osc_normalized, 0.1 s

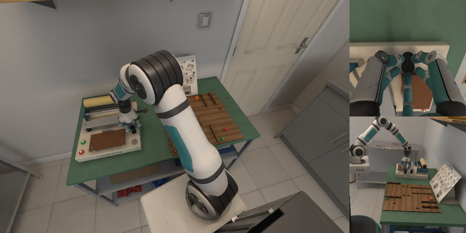R 581 149 107, 0 0 -100, -36 93 0, 34, tips 0 -25 147, 24 -8 146, 14 20 146, -15 21 146, -24 -8 147. Base. Camera 11 153 818, 57 -29 -77, -45 -89 0

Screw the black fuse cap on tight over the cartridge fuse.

[0.003, 0.003, -0.006, 0.000, 0.001, 0.306, 0.61, 0.000, 0.026, 0.000, -0.020, 0.006, 0.000, -0.007, -0.015, -0.001, 0.006, -0.013, 0.000, 0.018, 0.006, 0.000, 0.000, 0.000, 0.000]
